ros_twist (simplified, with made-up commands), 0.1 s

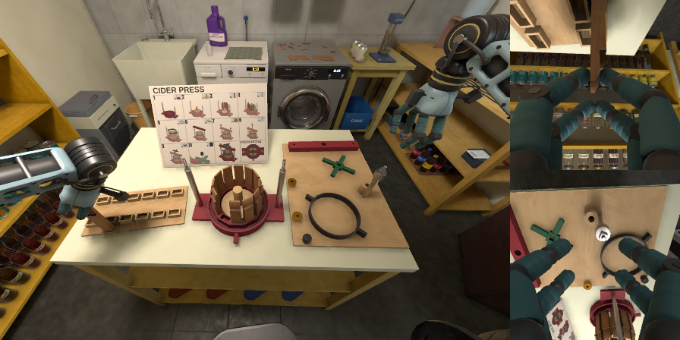R 499 -449 1104, 0 1 -100, -99 15 1, 45, tips 19 -30 131, 19 30 131, -19 30 131, -19 -30 131. L 462 423 975, 5 62 -79, -100 8 0, 6, tips 19 11 132, 19 -11 132, -19 -8 131, -19 7 131. Base. Head -6 48. Camera 132 -9 1426, 67 -7 -74, -11 -99 0

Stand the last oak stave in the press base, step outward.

right_twist: {linear: {x: 0.000, y: 0.000, z: 0.000}, angular: {x: 0.00, y: 0.00, z: 0.00}}
right_gripper: {position: 0.045}
right_thumb: {thumb_x: 0.000, thumb_y: 0.000, thumb_z: 0.000}
right_index: {index_x: 0.000, index_y: 0.000, index_z: 0.000}
right_middle: {middle_x: 0.000, middle_y: 0.000, middle_z: 0.000}
right_ring: {ring_x: 0.000, ring_y: 0.000, ring_z: 0.000}
left_twist: {linear: {x: 0.000, y: 0.000, z: 0.000}, angular: {x: 0.00, y: 0.00, z: 0.00}}
left_gripper: {position: 0.000}
left_thumb: {thumb_x: 0.000, thumb_y: -0.071, thumb_z: -0.029}
left_index: {index_x: 0.000, index_y: 0.091, index_z: -0.042}
left_middle: {middle_x: 0.000, middle_y: 0.061, middle_z: -0.044}
left_ring: {ring_x: 0.000, ring_y: -0.061, ring_z: -0.044}
cmd_vel: {linear: {x: 0.000, y: 0.000}, angular: {z: 0.00}}
head: {pan: 0.00, tilt: 0.00}
